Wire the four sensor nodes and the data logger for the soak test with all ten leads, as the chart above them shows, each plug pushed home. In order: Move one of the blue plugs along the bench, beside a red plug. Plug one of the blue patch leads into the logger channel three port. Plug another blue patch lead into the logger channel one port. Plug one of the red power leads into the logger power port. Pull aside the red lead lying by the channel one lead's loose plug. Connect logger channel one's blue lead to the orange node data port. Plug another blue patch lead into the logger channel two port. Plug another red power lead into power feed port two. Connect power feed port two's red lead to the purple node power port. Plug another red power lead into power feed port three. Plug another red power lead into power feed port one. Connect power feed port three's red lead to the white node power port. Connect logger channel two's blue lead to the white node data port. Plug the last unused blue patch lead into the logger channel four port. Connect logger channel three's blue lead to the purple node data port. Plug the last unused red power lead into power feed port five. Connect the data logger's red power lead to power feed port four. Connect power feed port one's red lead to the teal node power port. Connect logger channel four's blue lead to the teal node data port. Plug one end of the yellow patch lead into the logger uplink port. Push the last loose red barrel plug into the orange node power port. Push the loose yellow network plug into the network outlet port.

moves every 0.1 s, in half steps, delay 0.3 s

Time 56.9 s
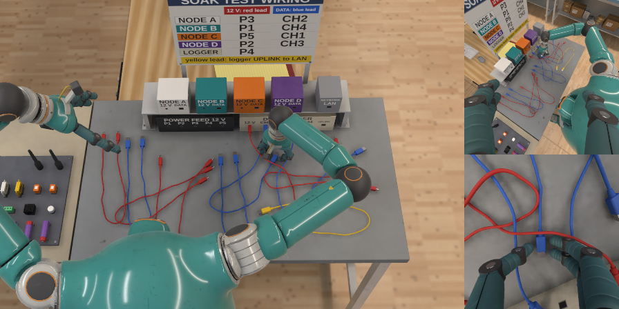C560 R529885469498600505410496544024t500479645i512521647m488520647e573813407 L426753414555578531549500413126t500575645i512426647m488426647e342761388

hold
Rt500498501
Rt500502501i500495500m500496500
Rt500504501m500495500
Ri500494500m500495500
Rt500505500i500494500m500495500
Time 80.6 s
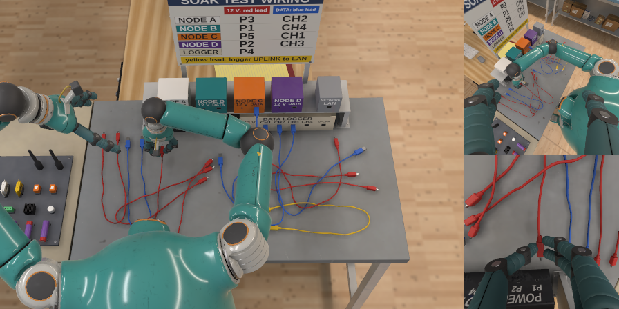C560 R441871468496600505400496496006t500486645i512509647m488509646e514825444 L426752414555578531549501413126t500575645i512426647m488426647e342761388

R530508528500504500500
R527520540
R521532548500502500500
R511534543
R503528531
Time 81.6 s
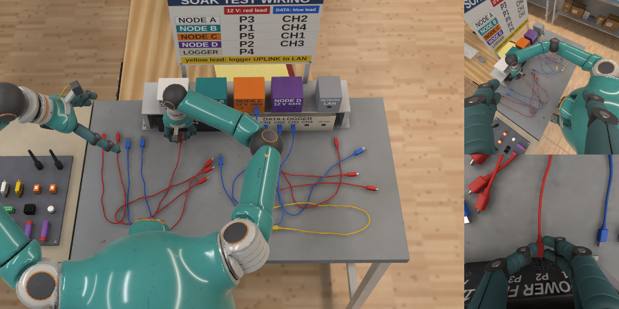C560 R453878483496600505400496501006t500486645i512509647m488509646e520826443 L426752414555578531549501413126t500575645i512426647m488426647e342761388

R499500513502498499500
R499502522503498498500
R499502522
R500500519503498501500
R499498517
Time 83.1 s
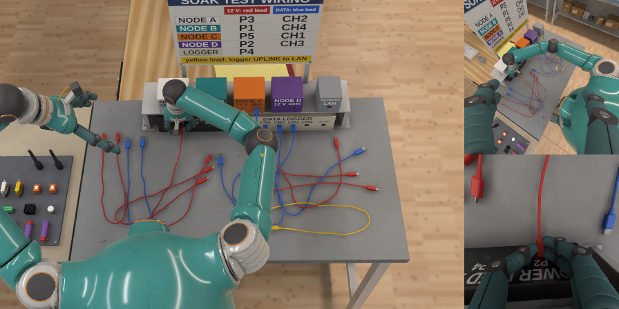C560 R453878491497600509400497499006t500486645i512509647m488509646e516825443 L426752414555578531549501413126t500575645i512426647m488426647e342761388

R499494503t500499500i500501500m500501500
R499486498t500498500i500502500m500502500
R499472491t500497500i500503500m500503500
R503462482501502502500t500497500i500504500m500504500
R515468472500508500500t500495500i500510500m500509500
R530474462497520499500
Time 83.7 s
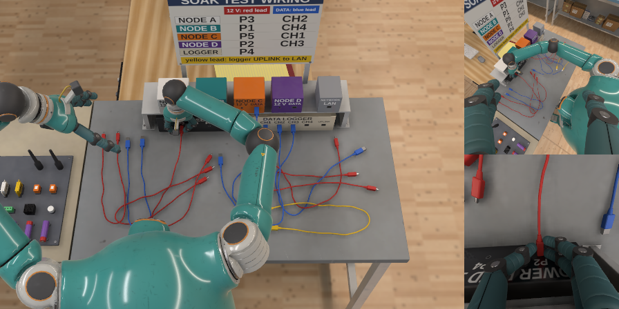C560 R453877491497599510400497499010t500483646i512511647m488511647e517825443 L426752414555578531549501413126t500575645i512426647m488426647e342761389

R553488450493534500500
R572500442491546501500i500502500e576500478
R578508444492550503500e582500472
R570510449494546502500
R553510460494534502500
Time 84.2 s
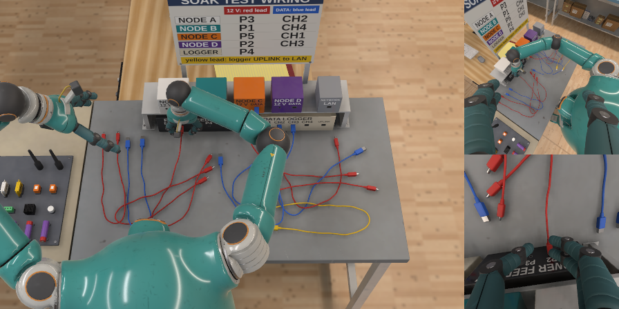C560 R459869482498600510401497513024t500479646i512520647m488519647e526823442 L426752414555578531549500413126t500575645i512426647m488426647e342761388

R535508473496524500500
R518506487
R507502496498504501500
hold
hold
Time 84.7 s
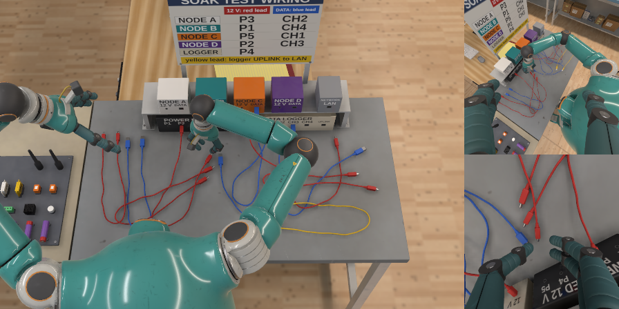C560 R476872469499600506412496548025t500478646i512520647m488520647e543823434 L426752414555578531549501413126t500575645i512426647m488426647e342761389

R498500501
hold
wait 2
R498520497500496500500
R497540495500494500500
R497554495499494498500
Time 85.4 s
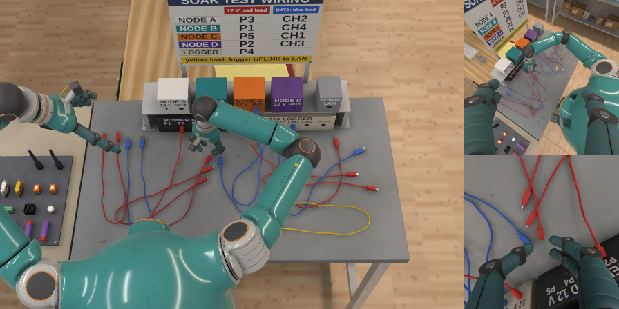C560 R476872469499600505413496550025t500478646i512520647m488520647e544823434 L426752414555578531549501413126t500575645i512426647m488426647e342761389

R498554497
R498546497
R499532498
R500516500
hold
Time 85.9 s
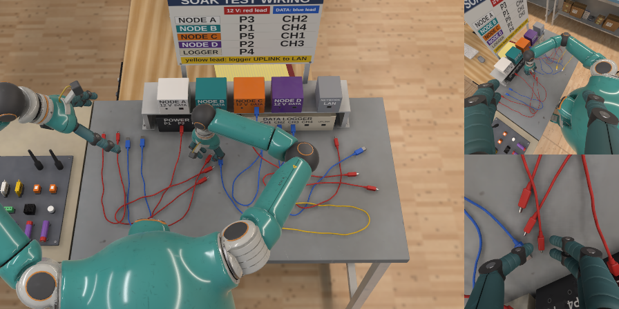C560 R476882468499600504412497546025t500478646i512520647m488520647e543828433 L426752414555578531549501413126t500575645i512426647m488426647e342761389

hold
hold
Rt500503500i500495500m500496500
Rt500504500i500494500m500495500
Ri500494500m500495500
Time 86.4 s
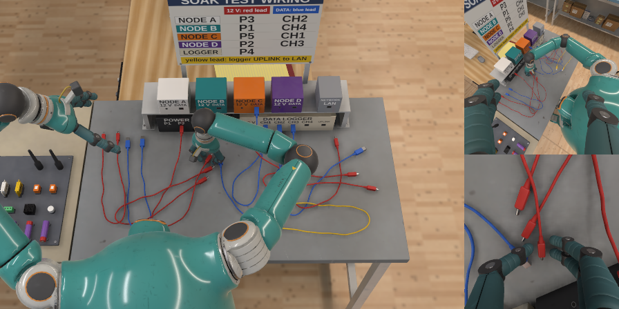C560 R475886468499600504411497546024t500479645i512520647m488520647e543830433 L426752414555578531549501413126t500575645i512426647m488426647e342761389

Rt500504500i500494500m500495500
Rt500504500i500494500m500495500
Rt500505500i500494500m500495500
Ri500494500m500495500
Rt500505500i500494500m500495500
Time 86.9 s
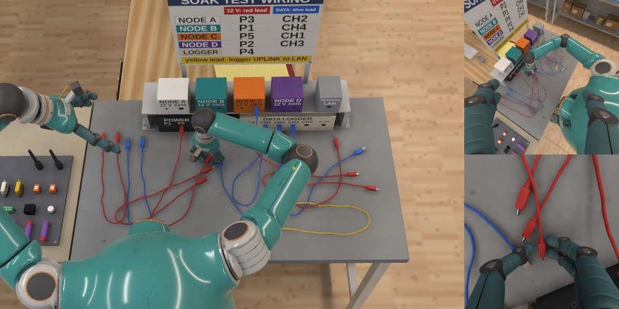C560 R476886468500600504411498546017t500480645i512514647m488515647e543830433 L426752414555578531549501413126t500575645i512426647m488426647e342761389

Rt500501500i500494500m500495500
Rt500503499i500497499m500498499
Rt500509496i500493496m500495497
Rt500515494i500490495m500492496
Rt500515494i500490495m500491496
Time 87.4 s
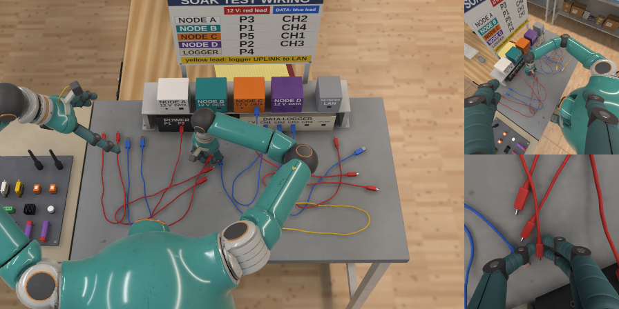C560 R475885468499600505411497546009t500483646i512509648m488509647e543830433 L426752414555578531549501413126t500575645i512426647m488426647e342761389

Rm500491496
Rt500513495
hold
hold
R501490502t500520491i500485493m500486493
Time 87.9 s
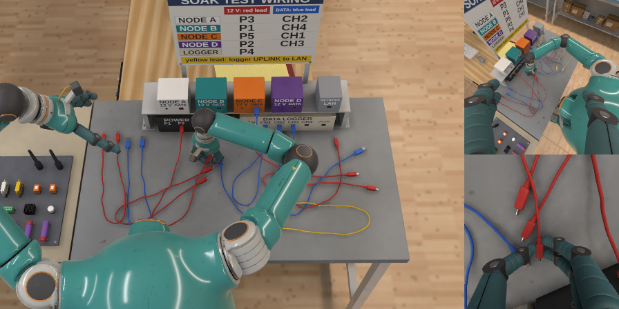C560 R475886468499600504411497546006t500484645i512508646m488508646e543830433 L426752414555578531549501413126t500575645i512426647m488426647e342761389

R504474507t500524488i500481491m500482491
R511470521t500522489i500482491m500483491
R515478531t500517493i500486494m500487494
R513470528
R509456518
R504452510t500517492
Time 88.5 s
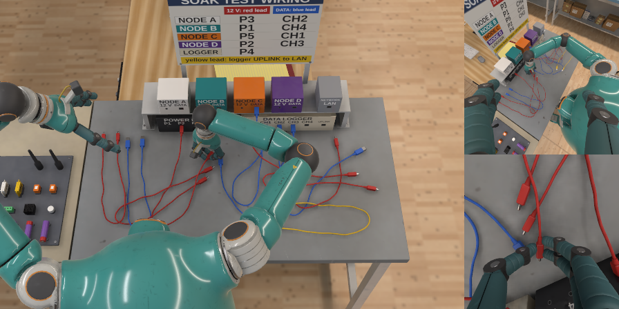C560 R477882470499600505412497546005t500485645i512508646m488508646e544828433 L426752414555578531549501413126t500575645i512426647m488426647e343761389

R501460502
R500476500
hold
hold
hold
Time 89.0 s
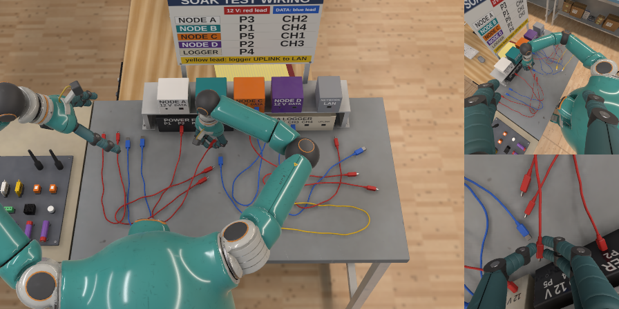C560 R479871474499600504412497546006t500485645i512508647m488508646e543823434 L426752414555578531549501413126t500575645i512426647m488426647e343761389

hold
R497484488500494500500
R496464474500488500500
R499444465500482500500
R509434461500478500500
R534434471500476500500
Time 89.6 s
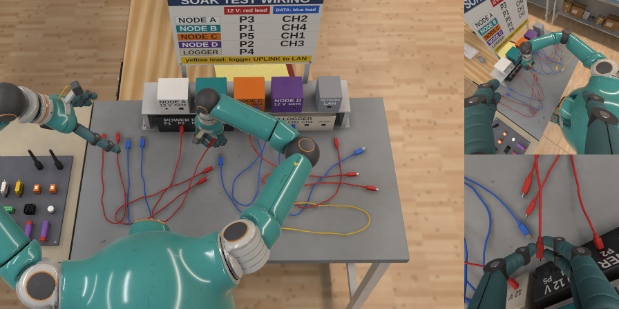C560 R478869473499600504411497545006t500485645i512508647m488508646e544822434 L426752414555578531549501413126t500575645i512426647m488426647e343761389

R559440484500474500500t500519491i500483492m500485493
R587446499500470500500t500518491i500484492m500486493e563456453
R609454507502468499500t500517492i500485493m500487494
R620468514502468499500
R621484519500470500500
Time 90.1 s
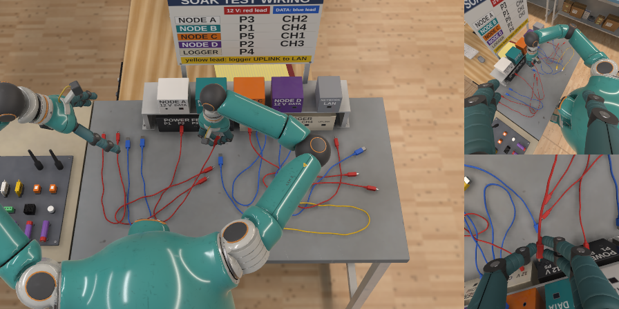C560 R485852465498600505403497525005t500485645i512508647m488508646e551813430 L426752414555578531549501413126t500575645i512426647m488426647e342761389

R609492523500474500500
R592496522502480499500
R569498520501488497500
R549498518499494498500
R534502521
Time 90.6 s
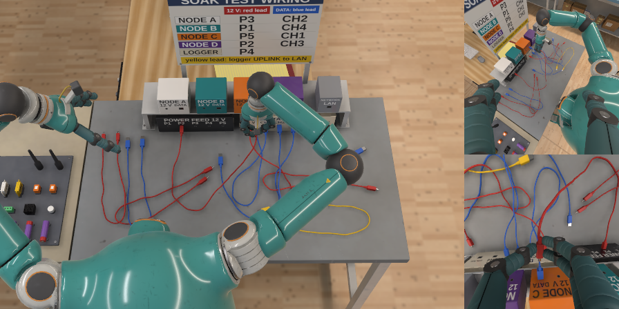C560 R516845469496600505400496498005t500485645i512508647m488508646e568804413 L426752414555578531549501413126t500575645i512426647m488426647e342761388

R528506525502498499500
R523520537
R520534547
R511536543
R501528532t500518492i500484492m500486494
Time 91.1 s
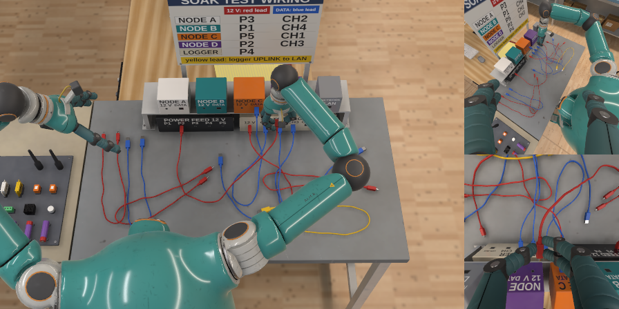C560 R529845474496600505400497491005t500485645i512508647m488508646e570803409 L426752414555578531549501413126t500575645i512426647m488426647e342761388

R499514517t500517492i500485492m500487494
Ri500485493
R500500500
hold
hold
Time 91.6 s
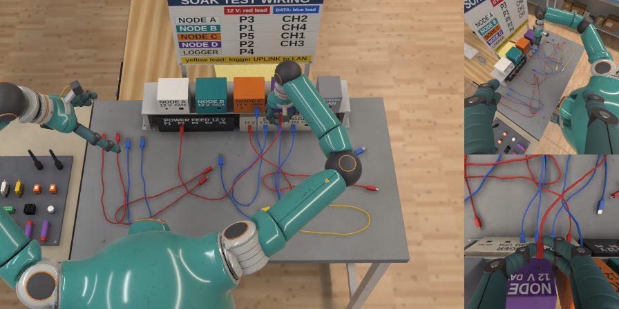C560 R532852484496600505400497491005t500485645i512508647m488508646e567808415 L426752414555578531549501413126t500575645i512426647m488426647e342761388

R499502510
R501502521500502500500
R499502522
R500502519
R501500516
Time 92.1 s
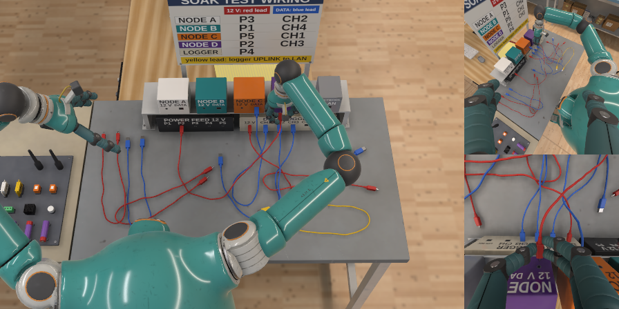C560 R532852485496600505400497491005t500485645i512508647m488508646e566809415 L426752414555578531549501413126t500575645i512426647m488426647e342761388

R500500514
R500500514503500501500
R499500517t500519491i500483492m500485493
R500500519t500521489i500481490m500483491
R501500521t500523488i500479489m500481491
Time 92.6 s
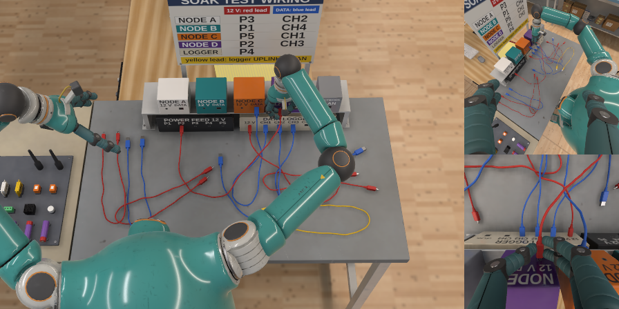C560 R532853489496600505400497492006t500485645i512508647m488508646e563810419 L426752414555578531549501413126t500575645i512426647m488426647e342761388

R500500519
Rm500481490
hold
hold
R500498507t500518492i500484492m500486493
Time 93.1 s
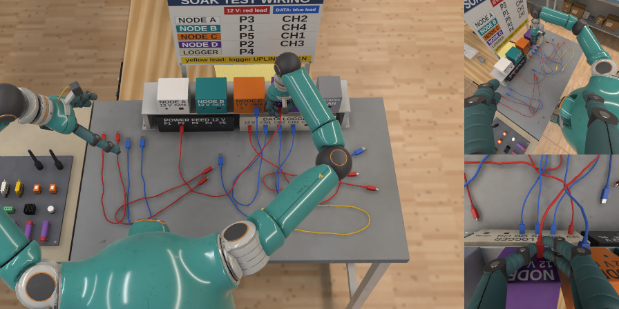C560 R532853491496600505400497491005t500486645i512508647m488508646e562811421 L426752414555578531549501413126t500575645i512426647m488426647e342761388

R500498504t500506498i500494498m500495498
R501492502t500499500i500501500m500501500
R501486497t500498500i500502500m500502500
R498470489t500497500i500503500m500503500
R496460479500502500500t500496499i500503499m500504499
R482466471498510501500t500494500i500510500m500510500e508478490
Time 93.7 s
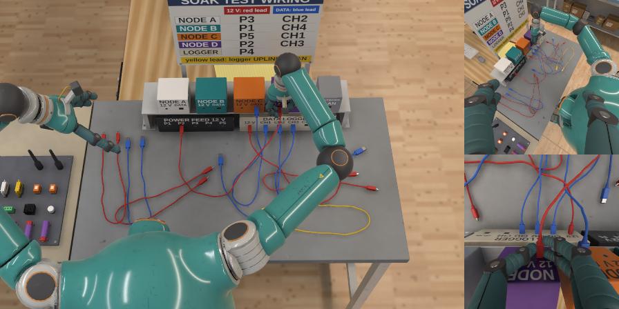C560 R532853491496600506400497492008t500484645i512509647m488509647e562810420 L426752414555578531549501413126t500575645i512426647m488426647e342761388

R461476465498522501500t500497500
R436490458498536501500t500499501
R418500452498544501500
R420506456497542499500
R430506464500538500500
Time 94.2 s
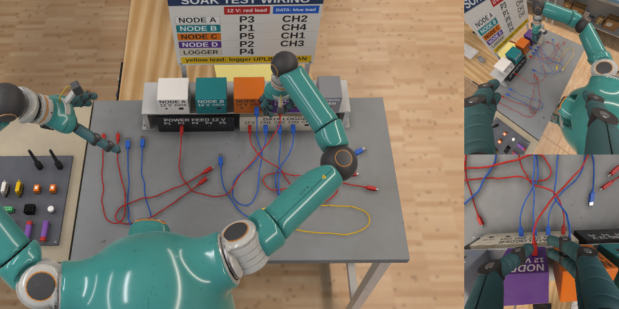C560 R528845485496600506400496500022t500479645i512518647m488518646e564806418 L426752414555578531549501413126t500575645i512426647m488426647e342761388

R449508475500528500500
R465508482498520501500
R468512483498518501500
R464514480498520501500
R467514481498518501500
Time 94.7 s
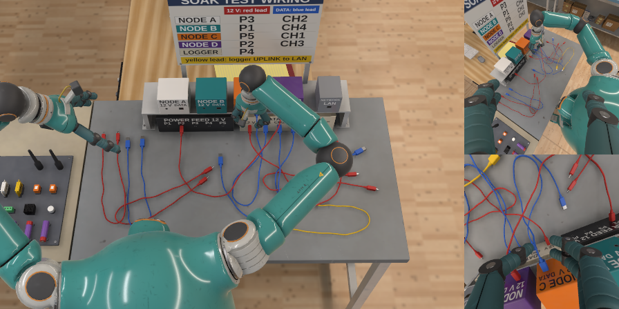C560 R509846475499600507406497534025t500479646i512521647m488520646e561807421 L426752414555578531549501413126t500575645i512426647m488426647e342761388

R470514483500516500500
R466524484500518500500
R455536477498524501500
R442556468498532501500
R432570463500536500500e468534525
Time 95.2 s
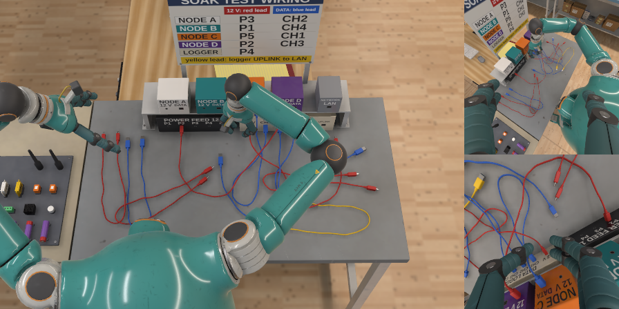C560 R500849470500600507413497550025t500479646i512521647m488520646e558810424 L426752414555578531549501413126t500575645i512426647m488426647e342761388

R430570464501536502500
R440560469501532502500
R453548475498526501500
R470534483498518501500
R485518491
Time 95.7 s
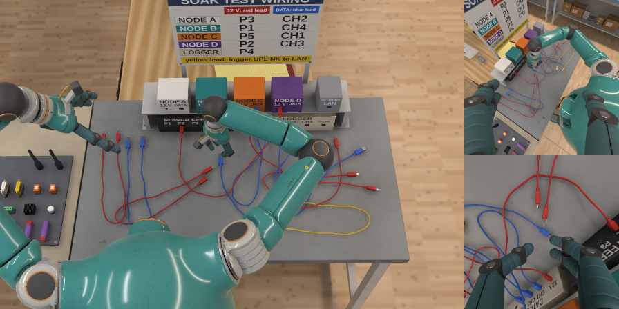C560 R484864462502600506431497573025t500479646i512521647m488520646e551818430 L426752414555578531549501413126t500575645i512426647m488426647e342761389

hold
R500500500
hold
hold
R497520499500502500500
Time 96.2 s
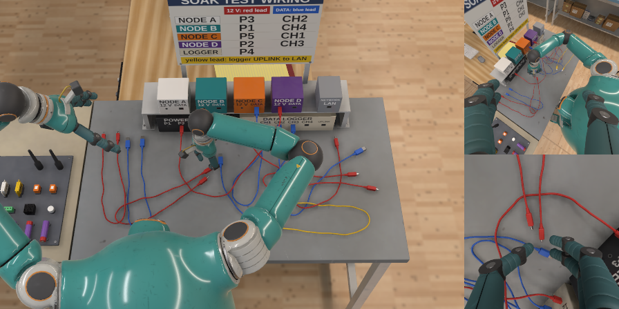C560 R476872458502600506442497582025t500479646i512521647m488520646e546824433 L426752414555578531549501413126t500575645i512426647m488426647e343761389

R493540500
R493552500
R494556499
R497546499
R500530500
R500516500
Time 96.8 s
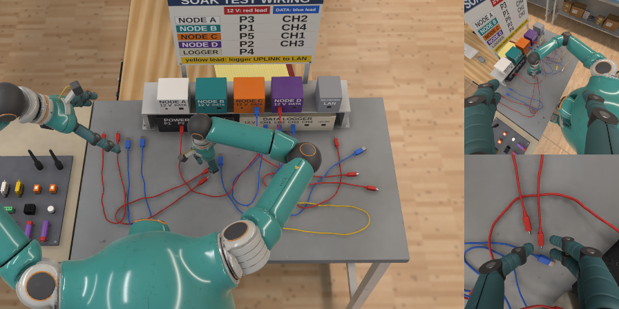C560 R475879458502600505443497582025t500479646i512521647m488520646e545828432 L426752414555578531549501413126t500575645i512426647m488426647e342761389

hold
Rt500499500i500500499
hold
Rt500503501i500495500m500496500
R500508500503502501500t500503501m500495500
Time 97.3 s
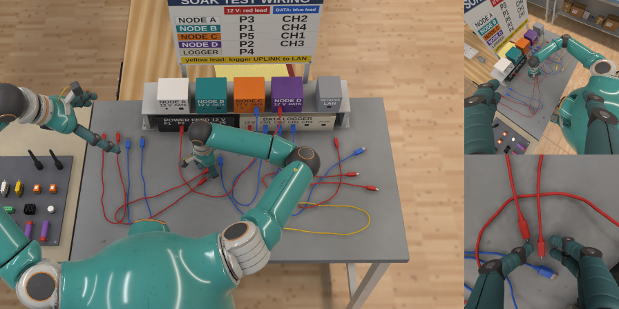C560 R475886458502600505443497582024t500479645i512521647m488520646e545831432 L426752414555578531549501413126t500575645i512426647m488426647e342761388

Rt500503501
Rt500504500i500495500m500495500
Rt500505500i500494500m500495500
Rm500495500
Rt500505500i500494500m500495500
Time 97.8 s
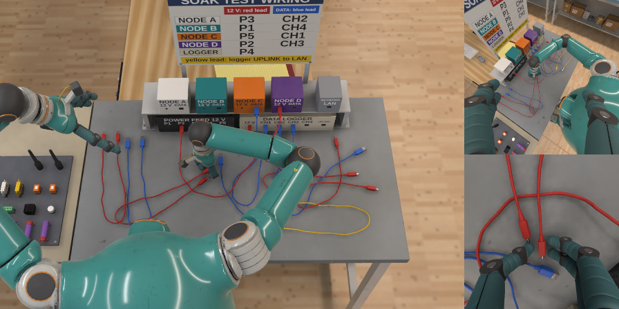C560 R475886458503600506444497582019t500480645i512517647m488516647e545831432 L426752414555578531549501413126t500575645i512426647m488426647e342761389

Rt500505500i500494500m500495500
Rt500505500i500494500m500495500
Rt500501500i500499500m500494500
Rt500506498i500496498m500497499
Rt500512495i500492496m500494496
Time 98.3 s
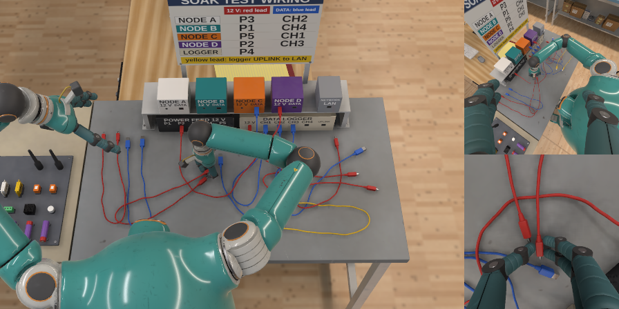C560 R475885458503600506444497582010t500482646i512509647m488510647e545831432 L426752414555578531549501413126t500575645i512426647m488426647e342761389

Rt500516494i500489495m500491495
hold
hold
R499488503t500521490i500485492m500486493
R499466503500498500500t500526487i500481490m500483491
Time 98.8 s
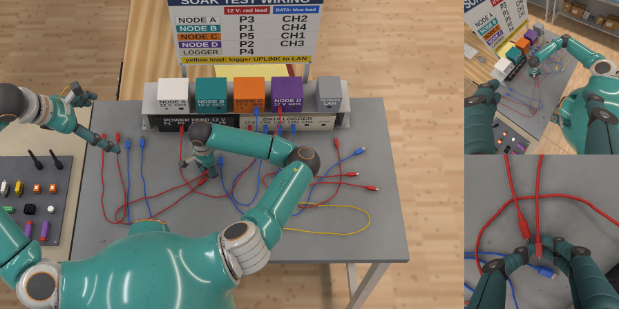C560 R475886458503600506444497582007t500483645i512507647m488507646e545831432 L426752414555578531549501413126t500575645i512426647m488426647e342761389

R498442504500496500500m500482491
R496436505500492500500
R494452509500484500500
R491474513500478500500
R491486515500476500500
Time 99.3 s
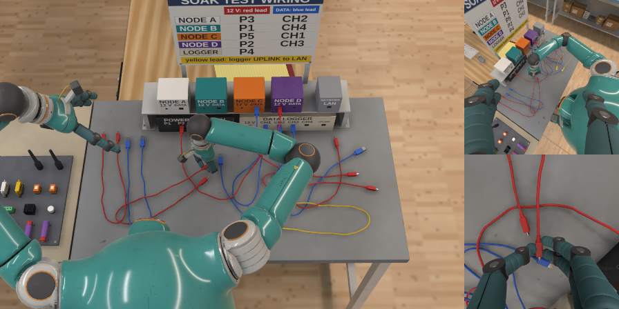C560 R475877459502600506442497581006t500484645i512507646m488507646e545828433 L426752414555578531549501413126t500575645i512426647m488426647e343761389

R489490516500472500500
R484492524500460500500
R480494532500446500500
R474496538502434499500
R472498541503430501500
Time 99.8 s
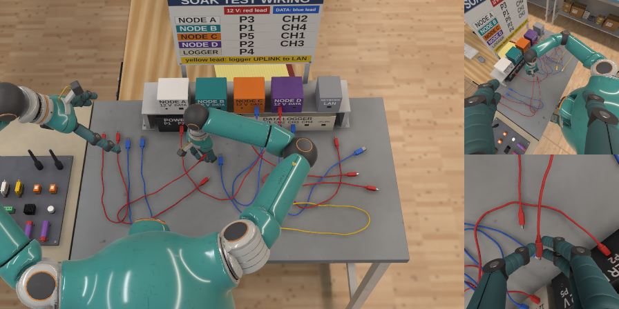C560 R472870463501600506424496565006t500484645i512507646m488507646e542824435 L426752414555578531549501413126t500575645i512426647m488426647e343761389

R473502540501436502500
R480506539500448500500
R487520544502464499500
R490532549502478499500
R496534543500490500500
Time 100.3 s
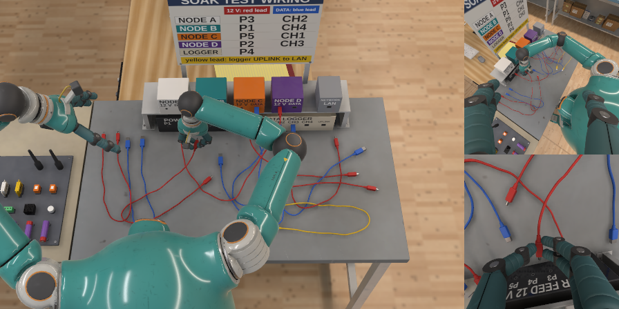C560 R465870473497600506401496512006t500484645i512507646m488507646e535823438 L426752414555578531549501413126t500575645i512426647m488426647e343761388

R499528532
R501516516
hold
R501500502503500501500
hold
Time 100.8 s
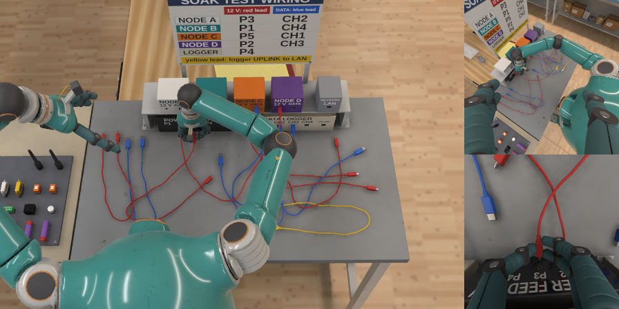C560 R464877484496600505400497498006t500484645i512507646m488507646e529825440 L426752414555578531549501413126t500575645i512426647m488426647e343761389

hold
hold
R499502510
R499504522499498498500
R501504523
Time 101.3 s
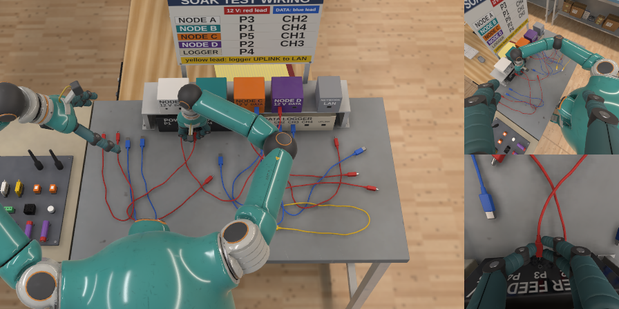C560 R464877484496600506400496498006t500484645i512507646m488507646e529826440 L426752414555578531549501413126t500575645i512426647m488426647e342761389

R500502519
R500500514503500501500
R499500513506500501500
R500500514507500500500e503492501
R501498516507500500500
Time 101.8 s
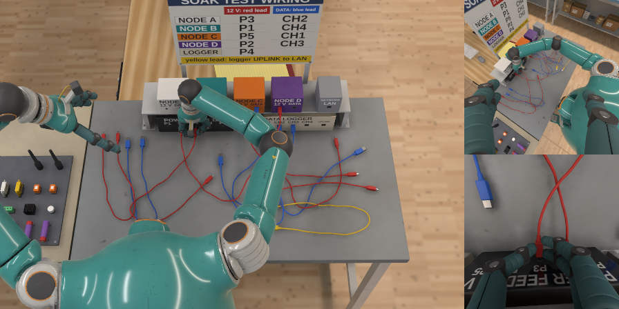C560 R464878489497600505400497497006t500484645i512507646m488507646e526825441 L426752414555578531549501413126t500575645i512426647m488426647e342761389

R500498519507500500500
R501498521
R500498519
Ri500480490m500481490
hold
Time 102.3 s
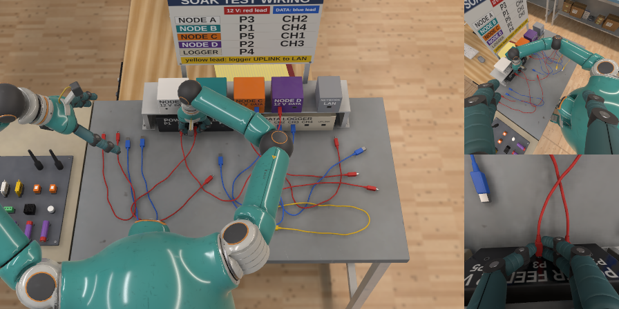C560 R464878490497600509400497497006t500484645i512507646m488507646e526825441 L426752414555578532549501413126t500575645i512426647m488426647e343761389

hold
R500498504t500513495i500490496m500490496
R501498497t500501500i500499500m500499500
Rt500498500i500501500m500501500
Rt500498500i500502500m500503500
Rt500497499i500503499m500504499
